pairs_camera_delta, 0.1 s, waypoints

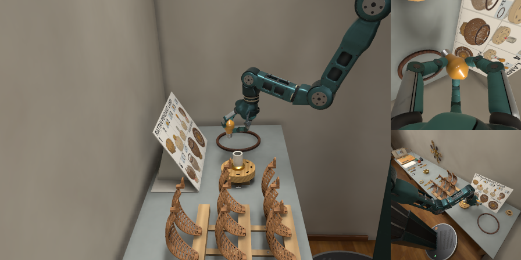R 148 -21 1569, -50 57 65, -70 -71 8, 41, tips 0 -27 152, 26 15 152, -25 15 152. Base. Camera 855, -7 -89 -44

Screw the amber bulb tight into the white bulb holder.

position x=-1 y=+18 z=-58 rotation rx=+0.6 ry=+5.3 rz=+3.2 grip=-14 thumb thumb_x=+0 thumb_y=+15 thumb_z=-6 index index_x=-22 index_y=-11 index_z=-10 middle middle_x=+22 middle_y=-11 middle_z=-11 | base forward=+0 left=+0 turn_left=+0.0
